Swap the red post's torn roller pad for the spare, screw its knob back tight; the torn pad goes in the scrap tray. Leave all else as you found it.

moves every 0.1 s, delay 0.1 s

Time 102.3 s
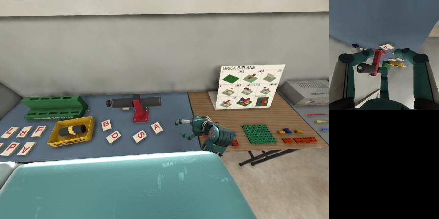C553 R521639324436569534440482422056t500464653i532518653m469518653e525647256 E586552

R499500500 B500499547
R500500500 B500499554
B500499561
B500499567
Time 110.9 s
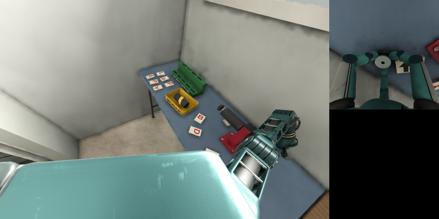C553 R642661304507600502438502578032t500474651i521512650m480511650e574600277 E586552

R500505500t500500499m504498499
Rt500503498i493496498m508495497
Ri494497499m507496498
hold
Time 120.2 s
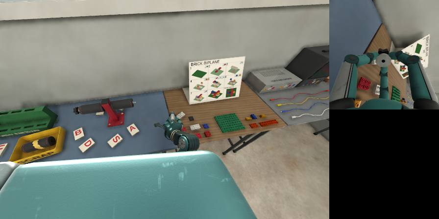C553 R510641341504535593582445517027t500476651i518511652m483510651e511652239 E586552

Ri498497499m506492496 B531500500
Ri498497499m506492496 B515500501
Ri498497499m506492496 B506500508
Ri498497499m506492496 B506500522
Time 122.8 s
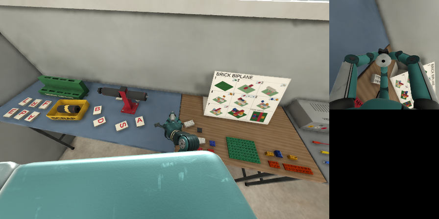C553 R510641341505535593581444517027t500476651i518511652m483510651e512652239 E586552

R485508515501503502500i498497499m506492496
R477511523502506503500i498497499m506492496
R471516529503508504500i498497499m506492496
R470521530503509506500i498497499m506492496
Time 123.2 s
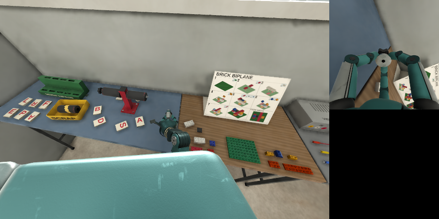C553 R503645349509534594584447511027t500476651i518511652m483510651e511652241 E586552

R476522524503508505500i498497499m506492496
R485521515502506504500i498497499m506492496
R493518507501503503500i498497499m506492496
R498515502i498497499m506492496
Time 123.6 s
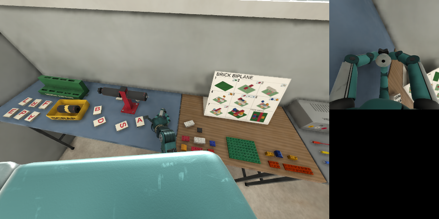C553 R495654357517531593588452500027t500476651i518511652m483510651e509651243 E586552

R500512500500500500500i498497499m506492496
R500510500t500505498i498498499m505494497
R500506500t500502499i499499500m502498499
Rt500499500i501500500m499500500
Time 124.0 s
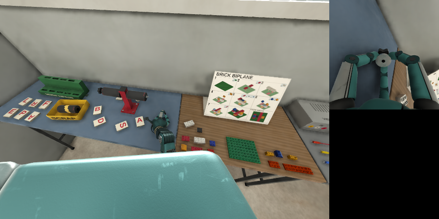C553 R494659358517531593588452500027t500476651i518511652m483510651e509652241 E586552

Rt500499500i501501500m499501500
Rt500498500i502501500m498501500
Rt500498500i502501500m498501500
Rt500495500i506503500m494503500
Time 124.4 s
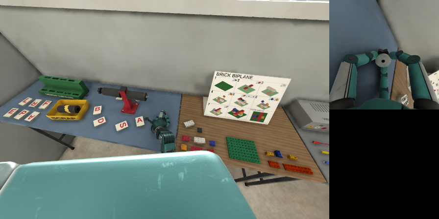C553 R494659358517531593588452500031t500474652i520511652m481511651e509652241 E586552

Rt500490500i509505500m490506500
Rt500492501m491505501
Rt500496501
Rt500500501
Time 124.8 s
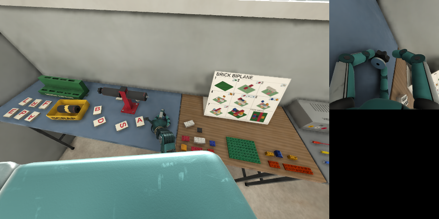C553 R495659358517531593588452500050t500465652i528516652m472516652e509652241 E586552

Ri501501500
Rt500501500
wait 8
R499498497
R499496494
R498493490
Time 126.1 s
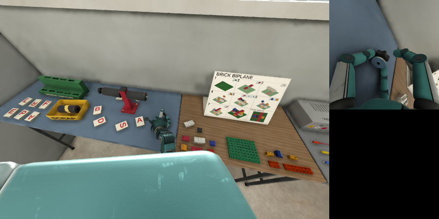C553 R494658357517531593588452500051t500466653i529517652m471517652e509652241 E586552

R498491488
R497489486
R497490486
R498492488
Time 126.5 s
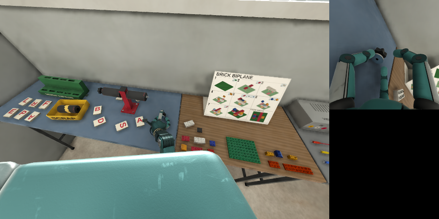C553 R493655352517532593588452500051t500466653i529517652m471517652e509652238 E586552

R499494492
R499497496
hold
R500500500
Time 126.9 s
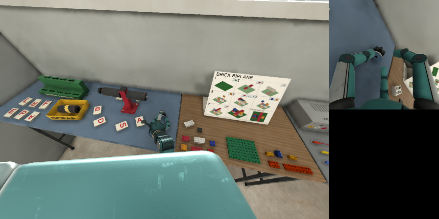C553 R493653349517531593588452500051t500466653i529517652m471517652e509652235 E586552

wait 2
R506498499498500499500t500495500i505503500m495503500
R512496499497500496500t500494500m494503500
R520492499496499490500i505503500
R525488500497496485500
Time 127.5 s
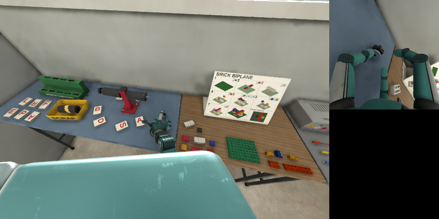C553 R495652349518533593587450501059t500462653i532519652m468519652e509652236 E586552

R524485502498491480500
R518483503500487477500
R511483504502484475500
R505485504503483476500
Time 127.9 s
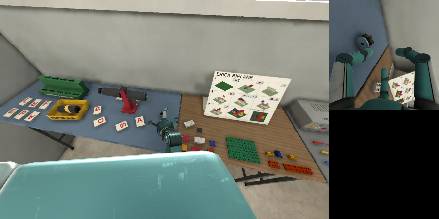C553 R505645349514530594566426513064t500460653i535520652m465520652e510651243 E586552

R500487504503481477500
R497488503503480478500
R494490503503480478500
R492492502503479479500
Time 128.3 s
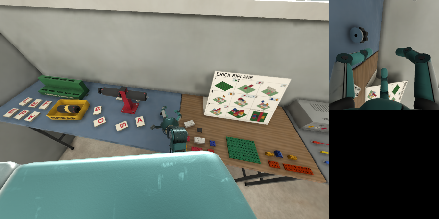C553 R504640351498524597538410523064t500460653i535520652m465520652e511651246 E586552

R490494501503479479500
R490496499504478480500
R489498498503478480500
R488499497503478481500
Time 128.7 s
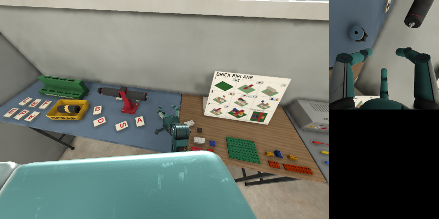C553 R500637351476523594502403524064t500460653i535520652m465520652e511650251 E586552

R488500496503477481500
R489501495503477481500
R489503494503477481500
R490504494503476481500
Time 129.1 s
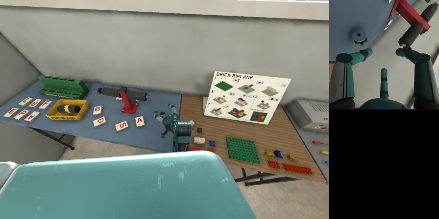C553 R494638349451530582465407513064t500460653i535520652m465520652e512648256 E586552

R491506493502476482500
R493506492502476482500
R494507491503476482500
R495507491503476482500
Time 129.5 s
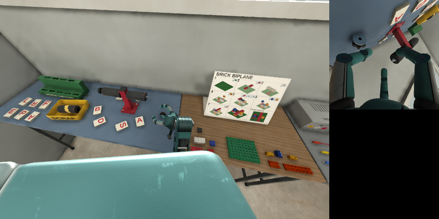C553 R490640346437541566443418496064t500460653i535520652m465520652e513647259 E586552

R497509491502476482500
R499509492502476482500
R501509493502476482500
R502508494502476482500
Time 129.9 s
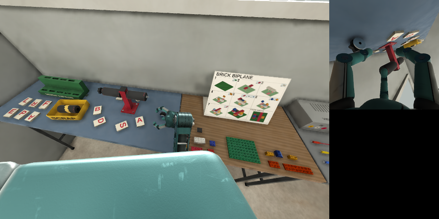C553 R489644341430556544430435471064t500460653i535520652m465520652e513646263 E586552

R504508495502476482500
R506508496502476482500
R508508498502476482500
R509507501503476482500
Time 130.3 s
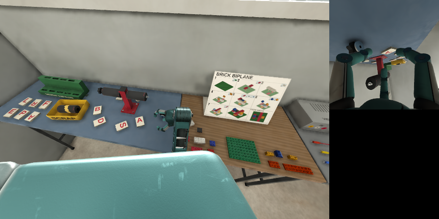C553 R491648339435573522430454445064t500460653i535520652m465520652e513643269 E586552

R510506504503476482500
R510505507502476482500
R510503511502477482500
R509502515503477481500
